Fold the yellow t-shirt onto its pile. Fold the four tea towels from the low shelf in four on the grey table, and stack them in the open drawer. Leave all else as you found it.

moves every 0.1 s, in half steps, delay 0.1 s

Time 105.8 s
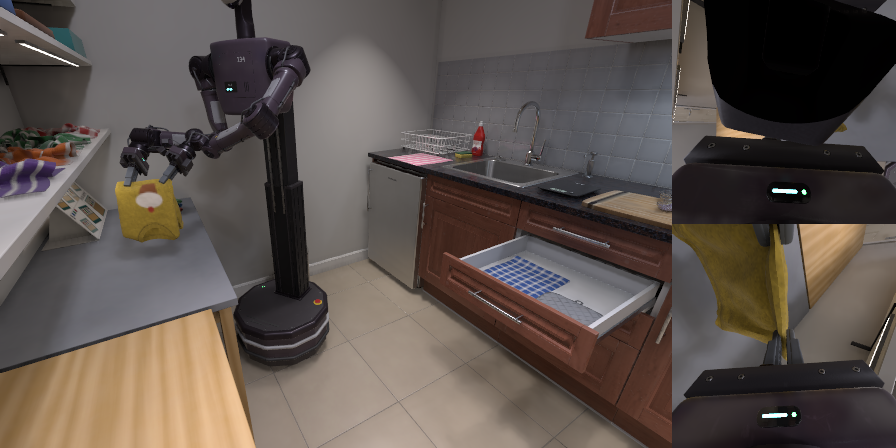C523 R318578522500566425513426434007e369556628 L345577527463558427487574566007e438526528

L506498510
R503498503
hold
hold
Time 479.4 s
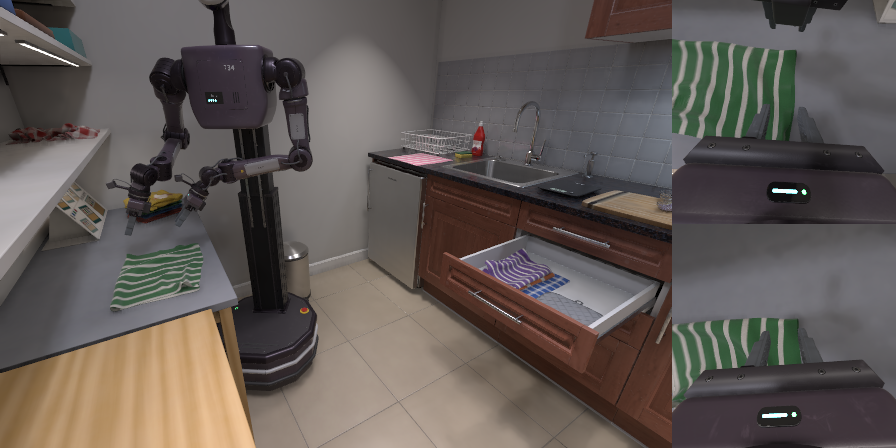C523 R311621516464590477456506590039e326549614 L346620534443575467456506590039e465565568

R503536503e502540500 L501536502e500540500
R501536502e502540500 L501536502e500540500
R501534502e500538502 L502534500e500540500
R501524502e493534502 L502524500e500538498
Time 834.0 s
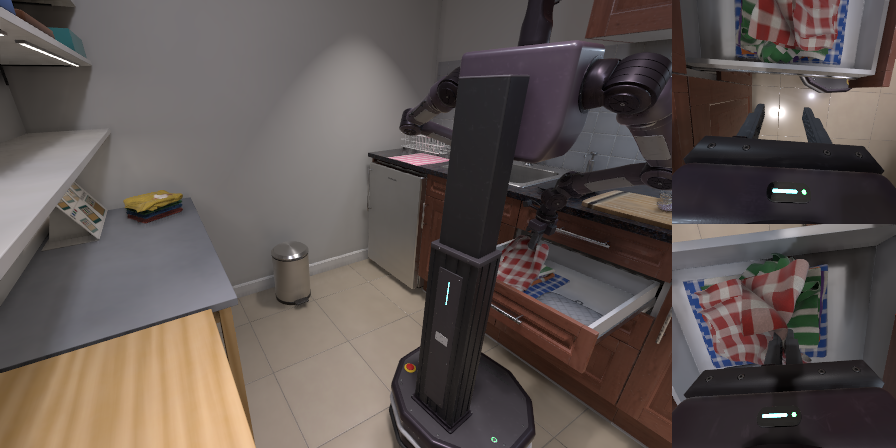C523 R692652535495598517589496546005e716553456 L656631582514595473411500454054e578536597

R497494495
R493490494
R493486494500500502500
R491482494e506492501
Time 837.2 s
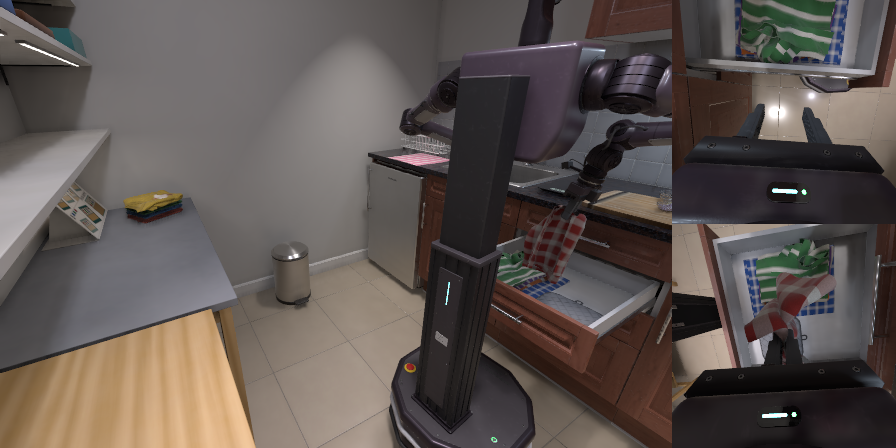C523 R693607501484597519589505546005e732525421 L656631582514595473411500454054e578536597

R530500462
R528500462498500500500
R526500463498500500500
R525502467498500500500
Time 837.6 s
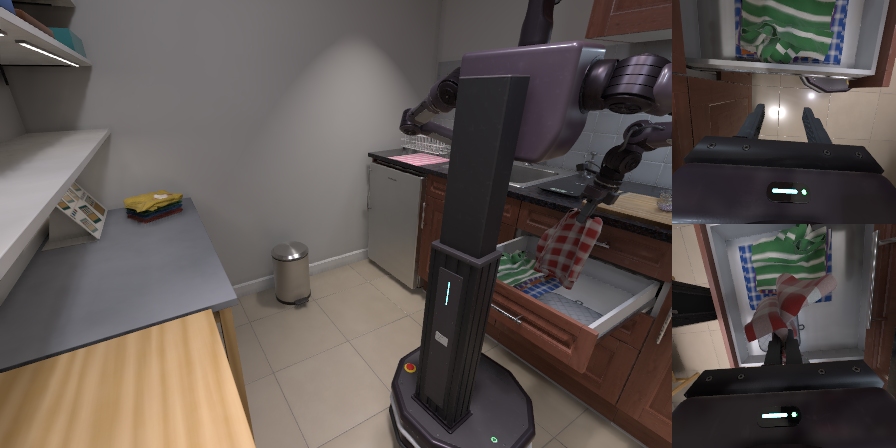C523 R700607493485597518589505546005e729521411 L656631582514595473411500454054e578536597

R521502472498500500500
R519502476
R516502479498500500500
R511502482
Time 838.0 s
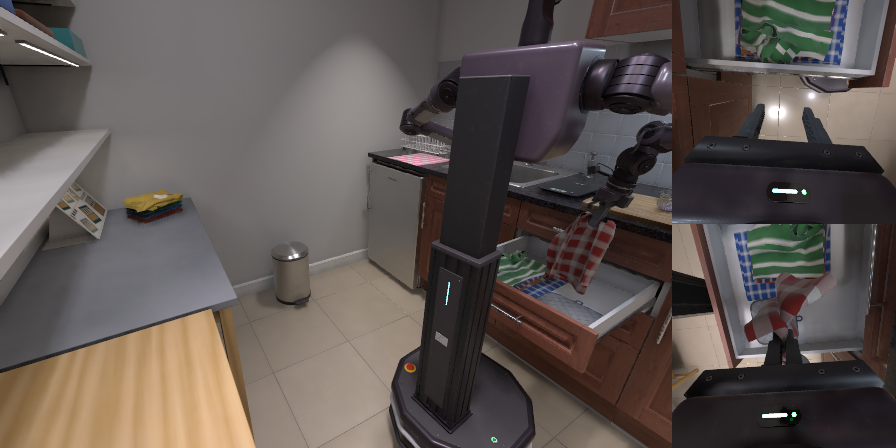C523 R705608487485597517589506546005e727519405 L656631582514595473411500454054e578536597

R507500487
R506500491
R503500495
hold
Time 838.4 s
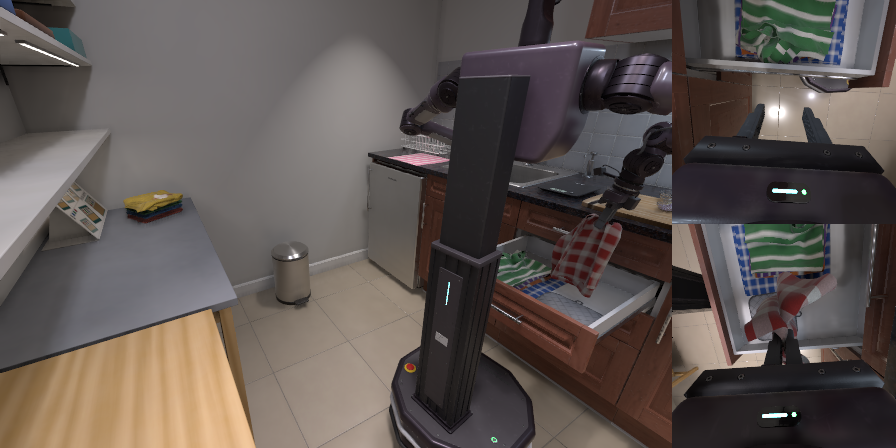C523 R708608484485598516589506546005e726518403 L656631582514595473411500454054e578536597

hold
hold
hold
hold
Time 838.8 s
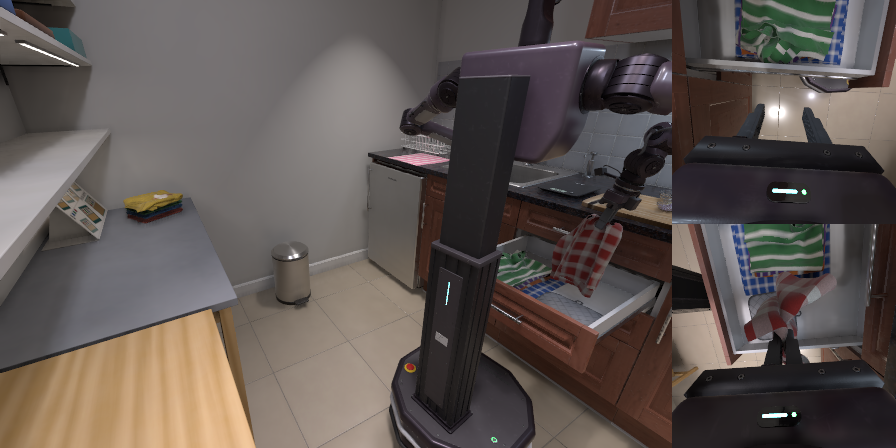C523 R708608484485598516589506546005e726518402 L656631582514595473411500454054e578536597

hold
hold
hold
hold
hold
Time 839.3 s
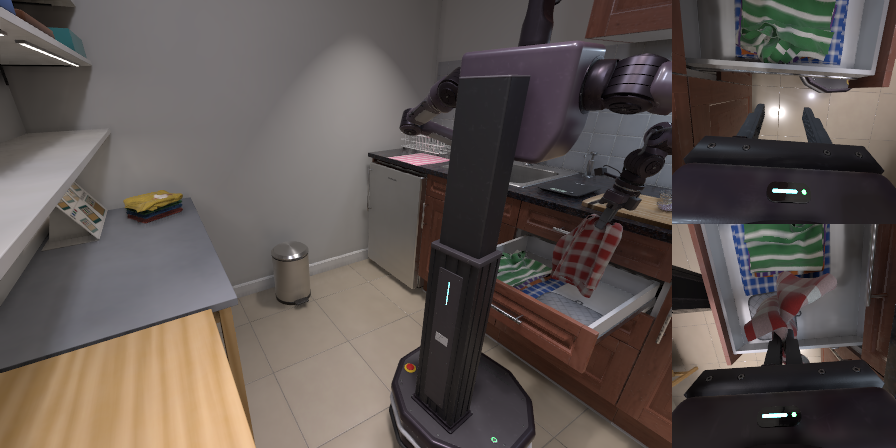C523 R708608484485598516589506546005e726518402 L656631582514595473411500454054e578536597

hold
hold
L504502491
L513504483502500499500
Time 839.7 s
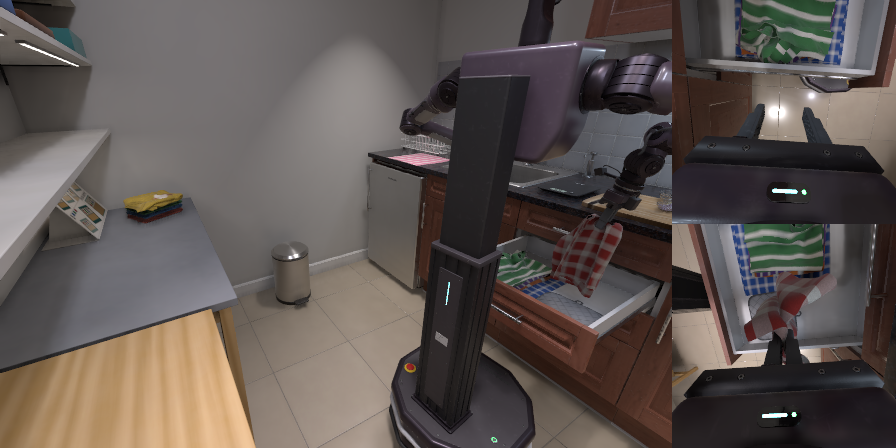C523 R708608484485598516589506546005e726518402 L656631582514595473411500454054e578536597

L524508471504500499500
L533510461504500499500
L541514453506500500500
L547516446506500500500
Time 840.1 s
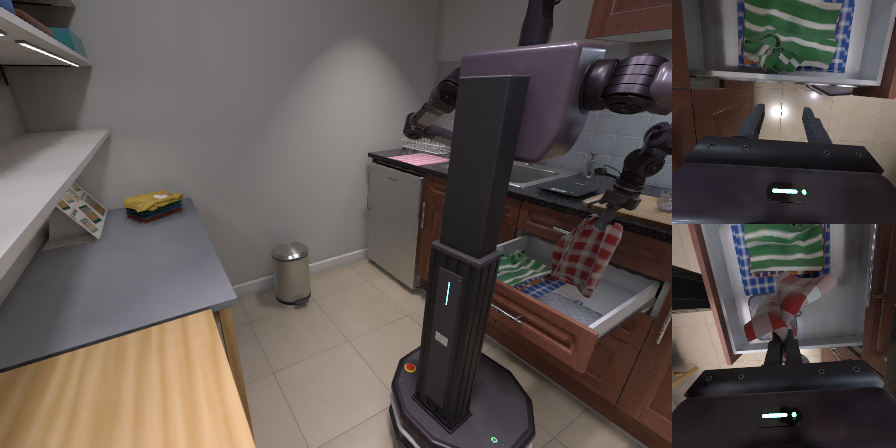C523 R708608484485598516589506546005e726518402 L663633575514596476411502454054e582540596

L549516444507500498500
L549516444509498498500
L549516446509498498500
L547518446507500498500
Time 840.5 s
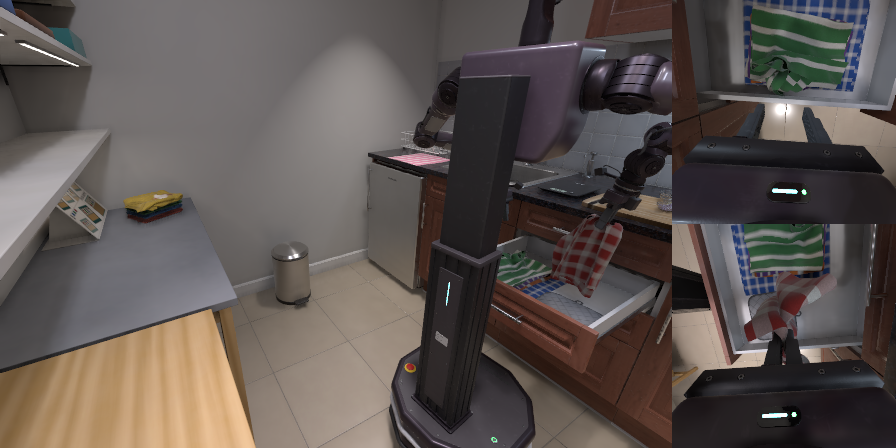C523 R708608484485598516589506546005e726518402 L674637563515597481412505454054e592548592

L547518446507500498500
L549516446507500498500
L546514448507500498500
L541514453506500500500
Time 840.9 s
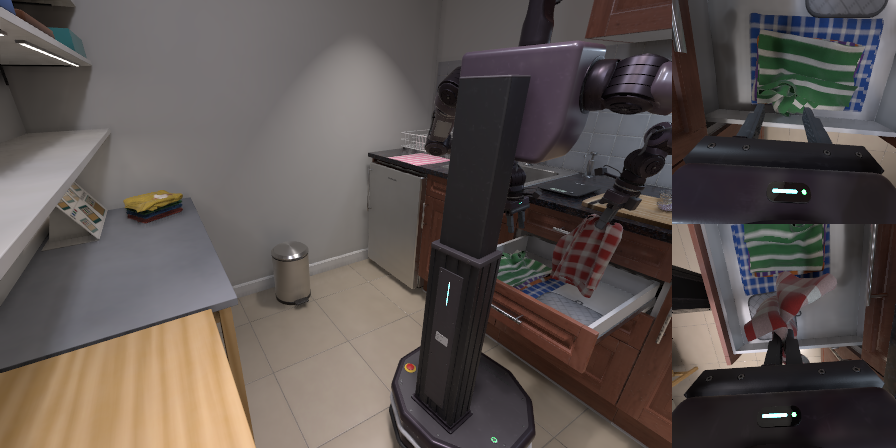C523 R708608484485598516589506546005e726518402 L685641551517598486412508454054e603555587

L530510464504500499500
L519506476
L507502489
hold
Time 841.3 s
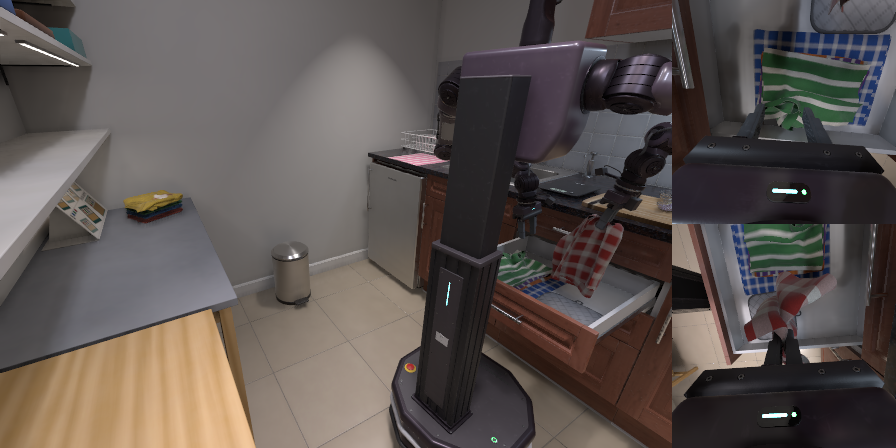C523 R708608483485598516589506546005e726518402 L692644544517598489412510454054e611559581

hold
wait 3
L498500501
hold
hold
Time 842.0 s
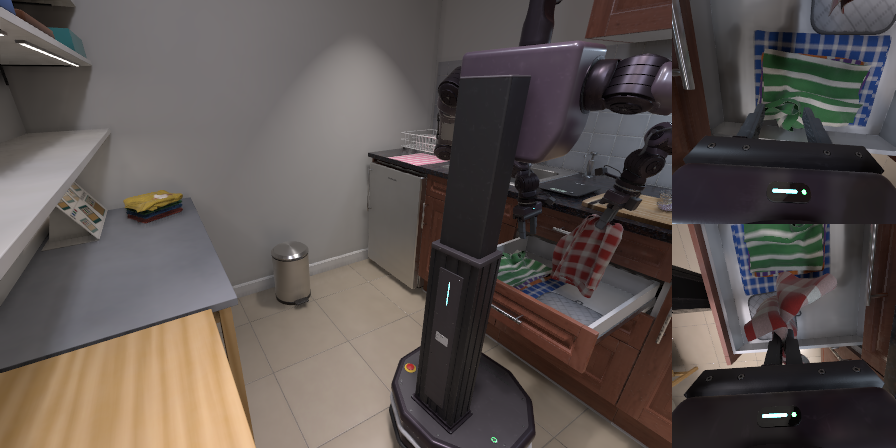C523 R708608483485598516589506546005e726518402 L692644544517598489412510454054e612559581

hold
L502508499502500500500
L509520498
L516530496
L520536495502498500503
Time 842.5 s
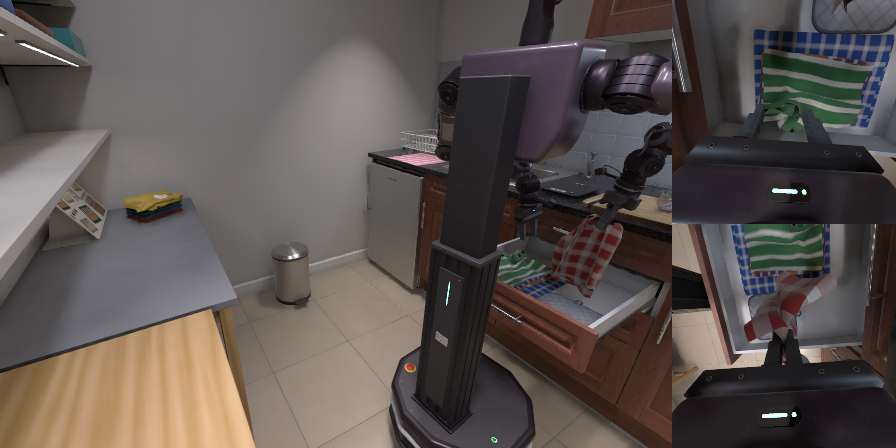C523 R708608484485598516589506546005e726518402 L693646544516598490412510454054e613560580

L520540495
L520540495
L520538495500500500500
L520538495501500502504
